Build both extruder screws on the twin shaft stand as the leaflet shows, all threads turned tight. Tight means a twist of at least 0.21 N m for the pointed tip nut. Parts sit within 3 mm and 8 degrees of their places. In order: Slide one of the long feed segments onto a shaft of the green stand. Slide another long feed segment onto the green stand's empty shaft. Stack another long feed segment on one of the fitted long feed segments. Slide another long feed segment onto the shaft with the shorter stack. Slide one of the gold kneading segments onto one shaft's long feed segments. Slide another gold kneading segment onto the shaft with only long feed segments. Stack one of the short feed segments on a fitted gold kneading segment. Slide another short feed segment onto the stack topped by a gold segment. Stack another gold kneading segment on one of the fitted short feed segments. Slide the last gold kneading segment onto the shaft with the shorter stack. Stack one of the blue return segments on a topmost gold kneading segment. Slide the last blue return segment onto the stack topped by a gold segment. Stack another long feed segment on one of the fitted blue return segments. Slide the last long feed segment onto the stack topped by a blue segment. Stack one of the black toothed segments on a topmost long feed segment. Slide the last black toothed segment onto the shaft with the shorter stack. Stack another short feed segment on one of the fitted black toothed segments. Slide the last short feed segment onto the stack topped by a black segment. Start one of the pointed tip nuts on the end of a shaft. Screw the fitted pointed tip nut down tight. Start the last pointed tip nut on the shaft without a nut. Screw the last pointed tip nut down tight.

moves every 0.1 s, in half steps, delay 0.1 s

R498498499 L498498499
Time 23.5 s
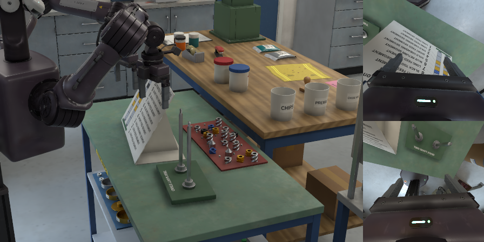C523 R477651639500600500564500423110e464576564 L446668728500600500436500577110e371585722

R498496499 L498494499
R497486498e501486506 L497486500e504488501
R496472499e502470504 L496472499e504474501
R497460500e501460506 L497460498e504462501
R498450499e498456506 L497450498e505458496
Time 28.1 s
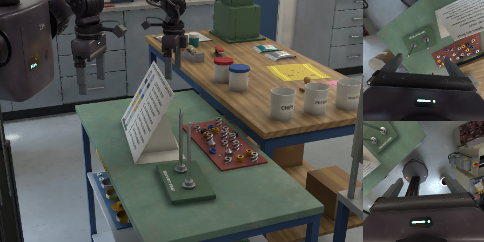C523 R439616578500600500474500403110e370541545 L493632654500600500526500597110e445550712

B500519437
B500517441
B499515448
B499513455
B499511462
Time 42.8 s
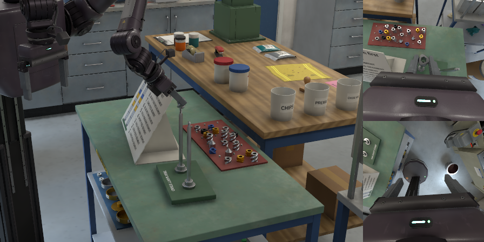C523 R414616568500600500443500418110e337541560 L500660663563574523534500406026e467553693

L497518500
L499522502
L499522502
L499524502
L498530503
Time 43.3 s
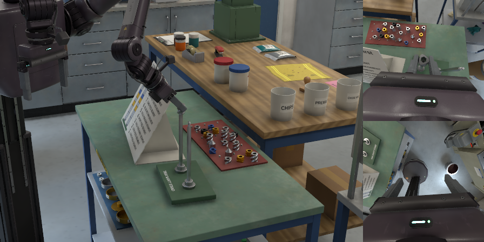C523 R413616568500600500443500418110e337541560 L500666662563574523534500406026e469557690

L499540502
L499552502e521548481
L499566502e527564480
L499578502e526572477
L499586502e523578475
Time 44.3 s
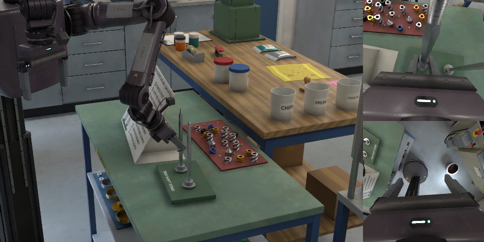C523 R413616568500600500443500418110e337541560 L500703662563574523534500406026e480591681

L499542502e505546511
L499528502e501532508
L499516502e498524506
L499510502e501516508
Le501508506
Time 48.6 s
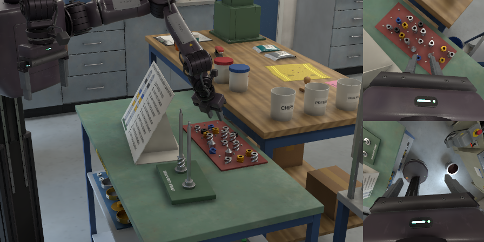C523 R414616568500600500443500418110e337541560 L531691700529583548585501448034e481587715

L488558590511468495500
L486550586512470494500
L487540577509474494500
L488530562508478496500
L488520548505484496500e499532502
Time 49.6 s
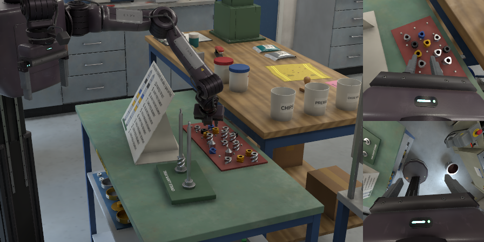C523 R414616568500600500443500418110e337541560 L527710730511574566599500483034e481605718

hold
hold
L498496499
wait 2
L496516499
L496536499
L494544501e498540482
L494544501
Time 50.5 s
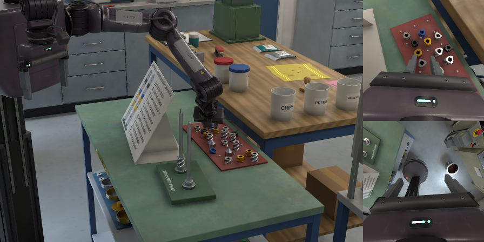C523 R414616568500600500443500418110e337541560 L527713730511574566599500483034e481608716

L494542501
L496534499
L496516499
hold
hold
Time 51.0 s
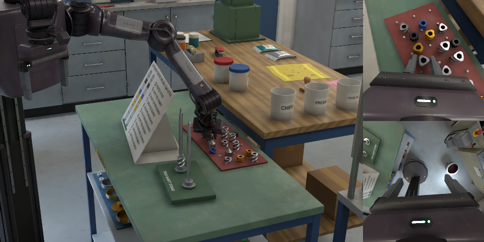C523 R414616568500600500443500418110e337541560 L527724730511574566599501483034e480616712

L497498500
L497498500501500498485
hold
L498498499500500500500
hold
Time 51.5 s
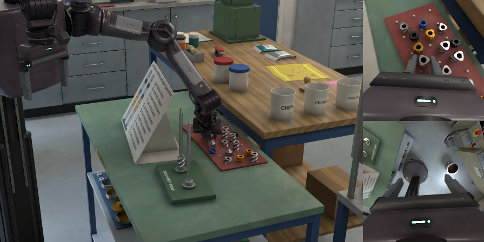C523 R414616568500600500443500418110e337541560 L527724730511574566599500483034e480616712

hold
hold
L497492500
L497472500
L497450500500500500490
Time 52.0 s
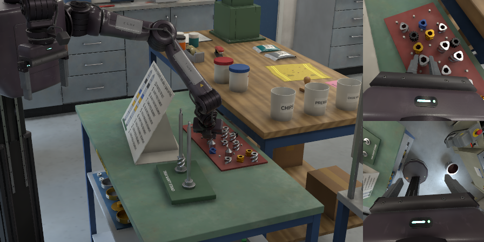C523 R414616568500600500443500418110e337541560 L527723730511574566599500483026e480615712

L499432494498502499500
L503424485497504500500
L510438468495512504500
L519456449492520504500
L523462433490526503500
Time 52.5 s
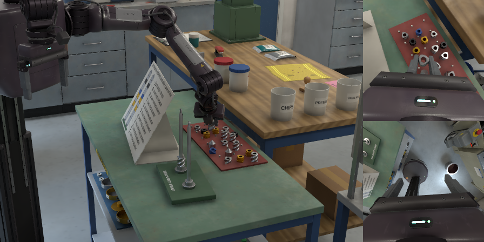C523 R413616568500600500443500418110e337541560 L529706725515577562597501476026e480604720

L524458421488530504500
L519452418485532504500e502466501
L512448420486534502500e499464504
L504444422487534501500e497466508
L497442422488534499500
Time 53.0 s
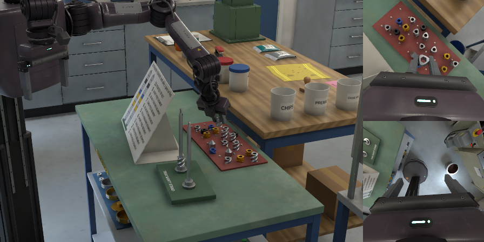C523 R414616568500600500443500418110e337541560 L535694704529584546586499448026e480596722

L492438421490534497500
L485436421492534497500
L476434419493534495500
L469434419495534494500
L461436421500534493500
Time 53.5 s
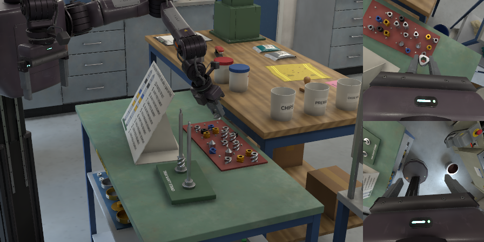C523 R414616568500600500443500418110e337541561 L531677682543586527564491424026e478588726

L453440420504534491500e504464471
L446446420505534489500e503448453
L442450420508532489500e500434434
L435458422510532490500e494428418
L433466425512530489500e489432409
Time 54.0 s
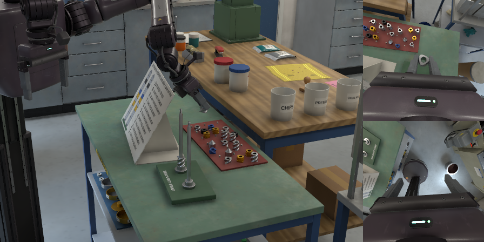C523 R414616568500600500443500418110e337541560 L517663660558580514535491407026e478576717

L437476433513526492500e482440401
L443486445512522494500e475448407
L457492460509518494500e478466428
L470496474505512496500e483480448
L484498488e490490473
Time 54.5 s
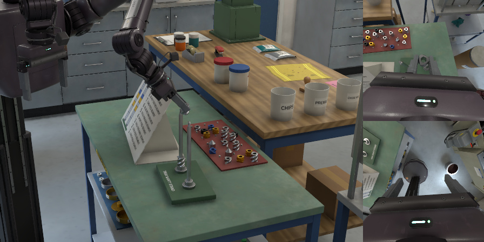C523 R413616567500600500443500418110e337541560 L503658644566574509514499401026e473561694

L494498498500502500500
hold
hold
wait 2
L499500502
L500500503
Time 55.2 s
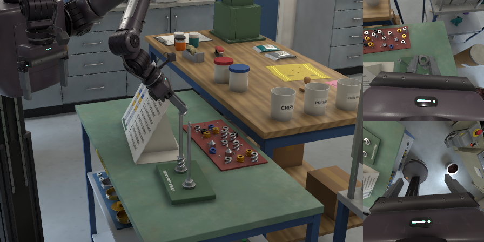C523 R413616568500600500443500418110e337541560 L502658643566574508513500401026e471559691

hold
hold
hold
L505498489
L515498476
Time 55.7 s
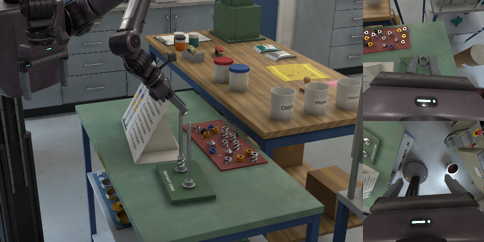C523 R413616568500600500443500418110e337541560 L502658643566574508513500401026e471559691

L518500471
L515500472
L512502479
L507504490
L502508497
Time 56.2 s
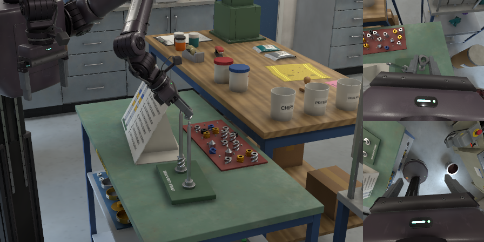C523 R414616567500600500443500418110e337541560 L506659636566574508513500401026e471561686

L499510502
L498514503
L499518502
L499522502
L497522500
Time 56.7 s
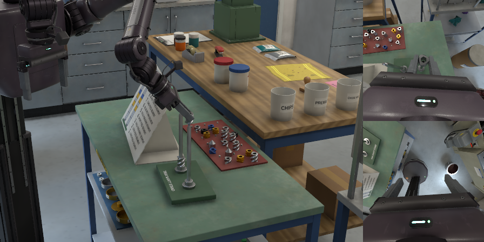C523 R413616568500600500443500418110e337541560 L507663635566574508513500401026e472563684

L497526500
L499528502
L499540502e503522478
L498552503
L499566502
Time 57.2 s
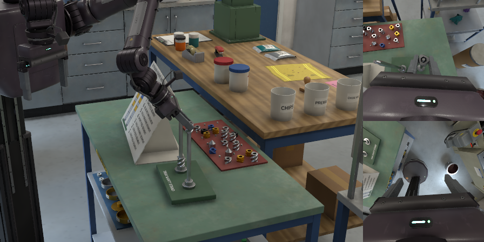C523 R413616568500600500443500418110e337541560 L507671635566574508513500401026e473568680

L499578502e515564479
L499584502e519582487
L499588502e522596501
L499586502e518598505
L499582502e511590508
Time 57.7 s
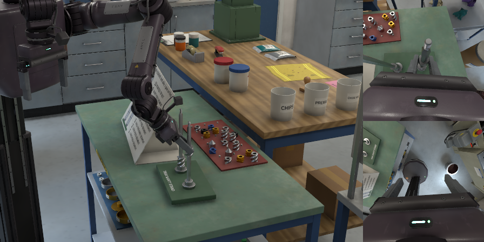C523 R413616568500600500443500418110e337541560 L507693635566574508513500401026e478587676

L499570502e503574507
L499558502e500560507
L499542502e498544506
L499528502e498532506
L499516502e498524506
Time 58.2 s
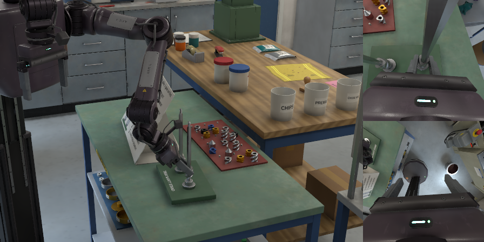C523 R413616568500600500443500418110e337541560 L507712635566574508513500401026e479606678

L499510502e499516504
L499504502e497510500
hold
hold
hold
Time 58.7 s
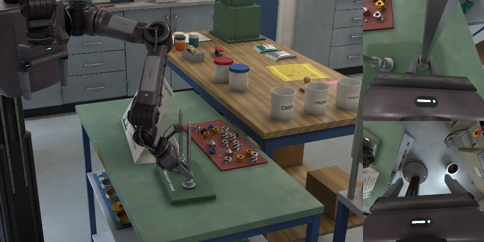C523 R413616568500600500443500418110e337541560 L507714635567574508513500401026e479609680

L499500502500500500510
L499500502500500500508
hold
hold
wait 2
L499484502
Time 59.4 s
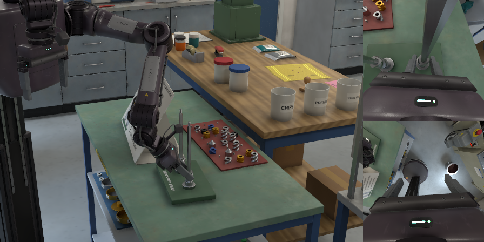C523 R413616568500600500443500418110e337541560 L507715635566574508513500401034e479609679

L498460503
L498434503
L499410502
L499394502e507438517
L499390502e500416507
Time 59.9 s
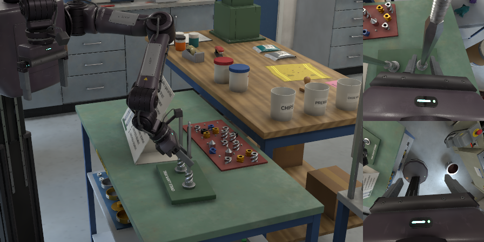C523 R413616568500600500443500418110e337541560 L507698635566574508512500401034e480602683

L500388500e491398496
L500388500e480388493
L499390502e473390500
L498396503e468402507
L507412505500500500500e471422516
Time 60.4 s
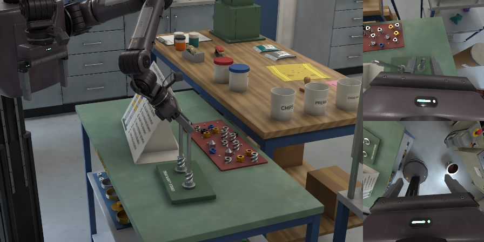C523 R413616568500600500443500418110e337541560 L507668635567574508512499401034e477575685

L521436512497500500500e483454527
L542466520494498501500
L567496530490496500500e516518560
L584516540486496500500e523538575
L590526546482494502500e524556591
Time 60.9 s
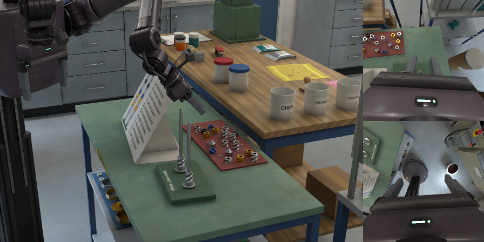C523 R413616567500600500443500418110e337541560 L518658640566575505514494401034e475564696

L588530552482492502500e520574600
L579536561482492502500e511584599
L569544568482490502500e501580589
L557552575483486503500e493558569
L542558579488482504500e491546550
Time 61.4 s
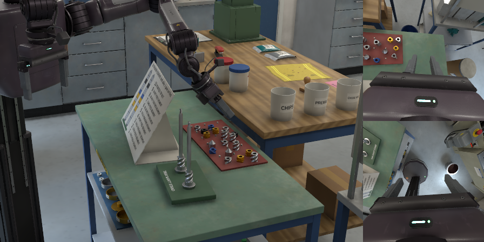C523 R414616568500600500443500418110e337541560 L541669656564577498523478405034e479583722

L526562582494478505500e494540533
L512566587501476506500e497532518
L504566588505474506500e500530507
L501566592511470505500e503536495
L500566593517470504500e511534481
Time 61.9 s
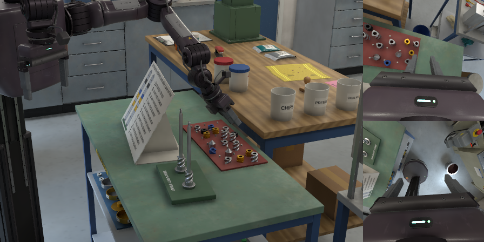C523 R414616568500600500443500418110e337541560 L547687679558580511545479413034e477593731

L503564593519470504500e515526464
L510560590520470502500e517532458
L513554585519472501500e513536453
L515546576516474502500
L515536562514480500500
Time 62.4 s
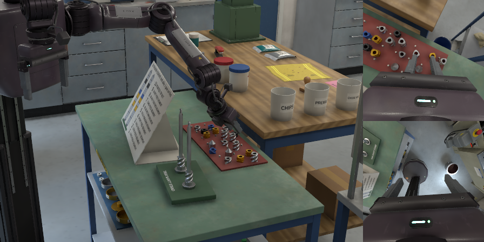C523 R414616568500600500443500418110e337541560 L550704704549577540568495427034e479602724

L512524542510486500500
L505512523506492499500
L500502510
hold
hold
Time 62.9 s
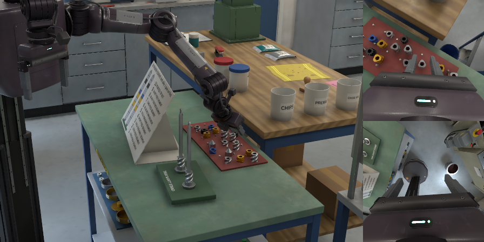C523 R414616568500600500443500418110e337541560 L553710713545574550575499434034e480608717

hold
hold
hold
L497498498
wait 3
L496514499
L496534499
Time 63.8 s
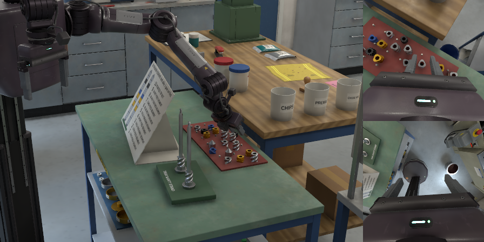C523 R414616568500600500443500418110e337541560 L553710712545574550575499433034e480608717

L497544500
L497544500
L496540499
L496532499
L496516499
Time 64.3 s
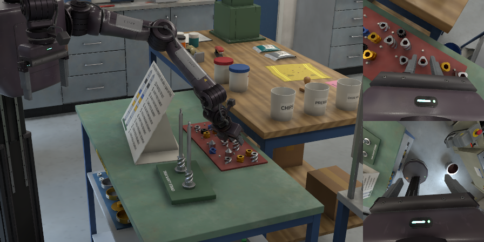C523 R414616568500600500443500418110e337541560 L553721712545574550575500434034e480616712

hold
L497498500
hold
L497498500502500501485
hold
hold
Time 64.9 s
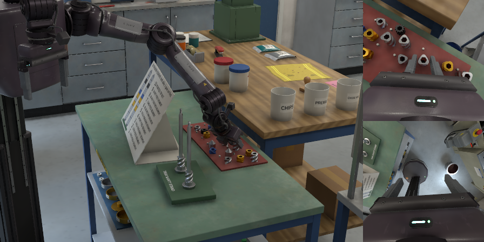C523 R414616568500600500443500418110e337541560 L553724713544574550575500433034e480618710

hold
hold
hold
L497492500
L497472500
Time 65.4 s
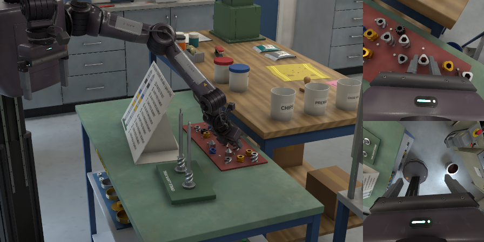C523 R414616568500600500443500418110e337541560 L553724712544574550575500433027e480618710

L497448498498500499490
L496428495
L493420485496504499500e504448530
L489432463489508502500
L483444444483512503500
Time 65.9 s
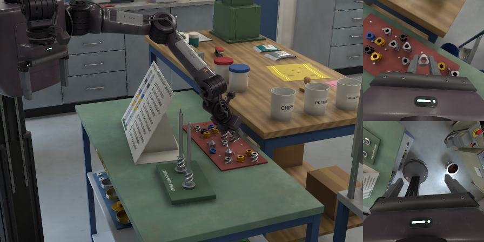C523 R414616568500600500443500418110e337541560 L552710711545575548574498432027e480607718

L475440431480516503500
L469430426478516504500
L463420427478516504500
L457416433480516503500
L452414439483512503500
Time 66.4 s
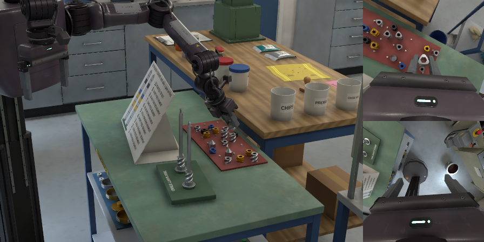C523 R414616568500600500443500418110e337541560 L545692693548584526564487424027e477597730

L450414445486510502500e488472521
L444414451492508501500
L439414455496506499500
L434416458e502460487
L430422460504500501500e507434466
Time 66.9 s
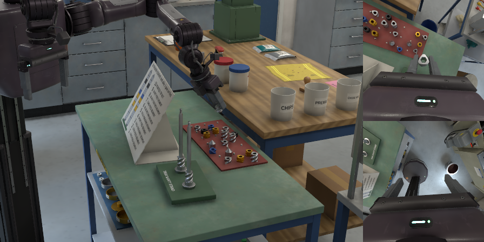C523 R414616568500600500443500418110e337541560 L531669678549586512556479420027e473590737

L427434465510498500500e506404440
L428446474514496498500e496388426
L420458478517492497500e486382405
L405476482524488497500e479386367
L403498488529486494500e476412343
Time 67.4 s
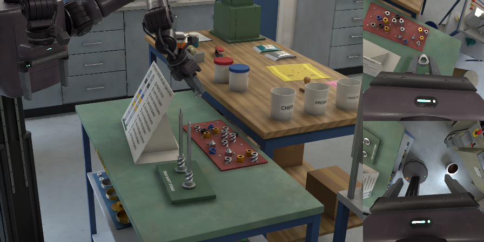C523 R414616568500600500443500418110e338541560 L512653669550584520557485420027e472565722

L414520493529486494500e479454346
L433532497522488496500e481484371
L456530500514492498500e481494406
L476520503507494500500e486498441
L488508504
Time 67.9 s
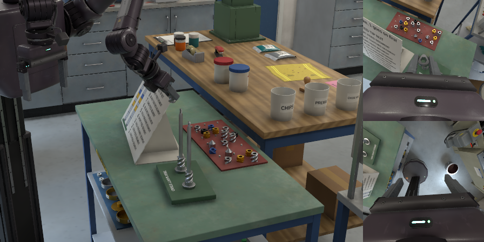C523 R413616567500600500443500418110e338541560 L492657667551575543565499424027e466553688

hold
hold
hold
hold
hold
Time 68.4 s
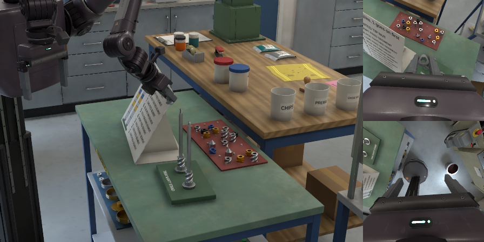C523 R413616568500600500443500418110e337541560 L490658668550575544566500425027e465552685

L500500503
hold
hold
hold
L513500495e492496484
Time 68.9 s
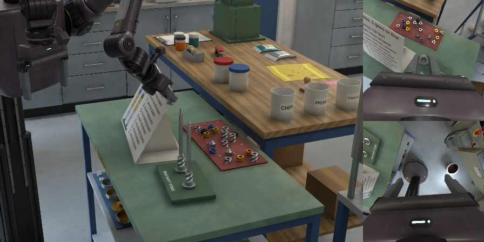C523 R413616568500600500443500418110e337541560 L491658668550575544566500425027e465552685

L526500487e484490474
L532498483e489496478
L530498485
L524502490
L515506496
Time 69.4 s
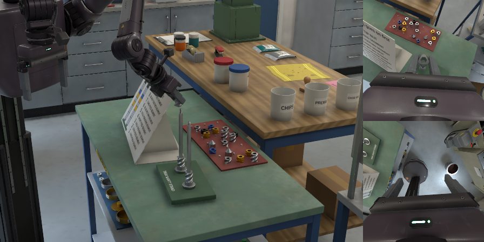C523 R413616567500600500443500418110e338541560 L498659664550575544566500425027e463551681

L506508499501500498500
L499510502
L497514500
L497518500
L499522502e513522495
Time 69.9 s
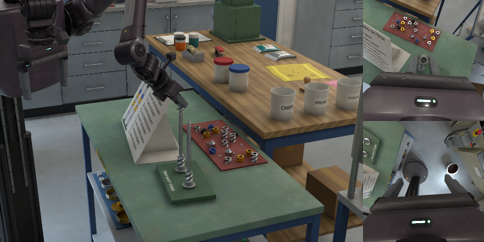C523 R413616568500600500443500418110e337541560 L500662663550574545566500425027e464554679

L499522502e515526496
L498526503
L499530502
L499542502e518538485
L499554502e523550485
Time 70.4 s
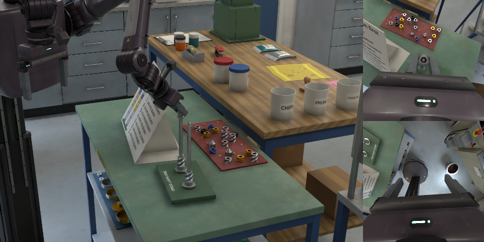C523 R413616568500600500443500418110e337541560 L500670663550574545566500425027e467560677

L499570502e525562481
L499584502e523574477
L499590502e521580481
L499586502e515580482
L499574502e509566484
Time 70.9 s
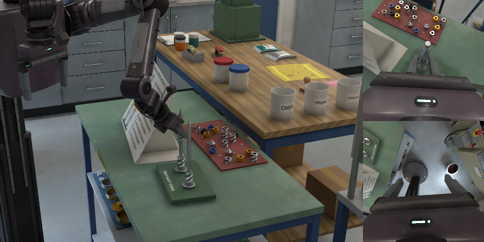C523 R413616568500600500443500418110e337541560 L500692663550574545566500425027e474578672

L499560502e505556489
L499544502
L499530502
L499518502e503522502
L499512502e506522509
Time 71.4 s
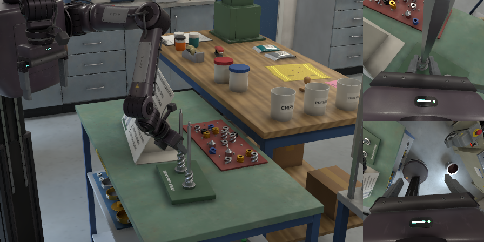C523 R413616568500600500443500418110e337541560 L500705663550574545566500425027e475591669

Le504512508
hold
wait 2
L499500502500500500510
L499500502500500500508
hold
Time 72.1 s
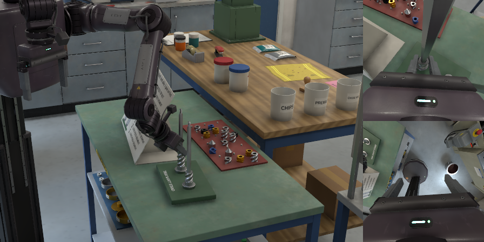C523 R413616568500600500443500418110e337541560 L500706663550574545566500425027e476594670

hold
hold
hold
L498494503
L498474503
L499450502
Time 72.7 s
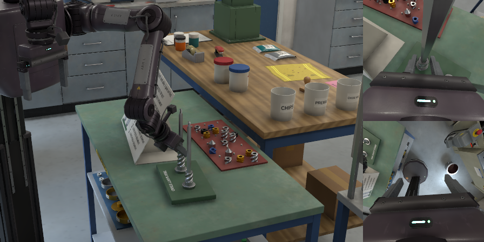C523 R413616568500600500443500418110e337541560 L500706663550574545566500425035e476594670

L499422502e501442520
L499400502e498426528
L499390502e487412525
L499392502e476406517
L499394502e463404511
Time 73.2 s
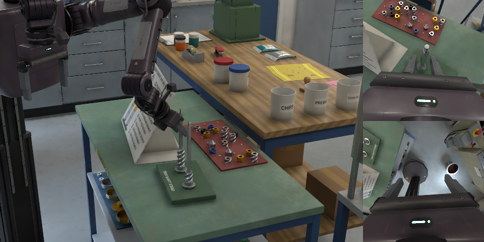C523 R413616568500600500443500418110e337541560 L500684663550574544566500425035e475576677

L499400502e471424524
L500418503499500502500
L505440506498504503500
L514468508494512508500
L521490508491518513500
